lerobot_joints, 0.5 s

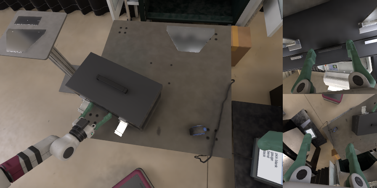R joints 115 2 7 -154 114 -154, 508 51 572, 0 0 -100, 0 100 0, 100. L joints -35 36 80 -118 -18 166, 281 479 133, 83 39 -39, -43 90 0, 90. Torso joints 879. Camera 373 181 799, 15 35 -93, 81 -57 -9
{"right_j1.pos": 115.2, "right_j2.pos": 1.8, "right_j3.pos": 6.8, "right_j4.pos": -154.4, "right_j5.pos": 114.5, "right_j6.pos": -153.7, "right_grip.pos": 100, "left_j1.pos": -34.7, "left_j2.pos": 35.8, "left_j3.pos": 80.5, "left_j4.pos": -118.3, "left_j5.pos": -18.1, "left_j6.pos": 165.5, "left_grip.pos": 90, "t1.pos": 878.8}

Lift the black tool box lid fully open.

{"right_j1.pos": 114.7, "right_j2.pos": 1.8, "right_j3.pos": 7.9, "right_j4.pos": -154.4, "right_j5.pos": 115.1, "right_j6.pos": -153.4, "right_grip.pos": 100, "left_j1.pos": -34.8, "left_j2.pos": 35.6, "left_j3.pos": 80.7, "left_j4.pos": -117.4, "left_j5.pos": -18.0, "left_j6.pos": 164.0, "left_grip.pos": 63, "t1.pos": 878.8}
